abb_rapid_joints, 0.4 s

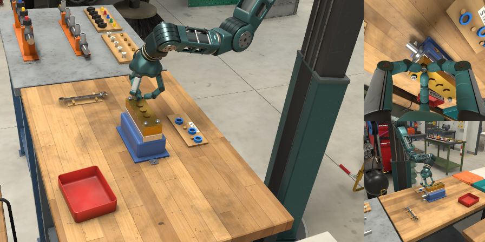R joints -29 26 79 -41 -96 -97, 528 168 116, 11 4 -99, -51 86 -2, 15, tips 0 -16 136, 14 8 137, -13 8 136. Torso joints 843. Base. Camera 582 1321 807, -14 -82 -55, -99 10 9
MoveAbsJ [-29.4,26.5,79.0,-41.2,-96.0,-96.7], vmax, fine, tool0;
g_MoveTo 15.0;
Set_thumb [0.0,-15.7,135.9];
Set_index [14.2,8.2,136.6];
Set_middle [-13.3,7.7,135.7];
Set_torso [843.1];
Set_base [0.0,0.0,0.0];

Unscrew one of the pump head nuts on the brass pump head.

MoveAbsJ [-27.8,35.3,64.5,-36.1,-114.7,-63.3], vmax, fine, tool0;
g_MoveTo 15.3;
Set_thumb [0.0,-15.9,135.9];
Set_index [13.9,7.6,136.6];
Set_middle [-13.9,7.6,136.1];
Set_base [-0.2,0.0,0.0];
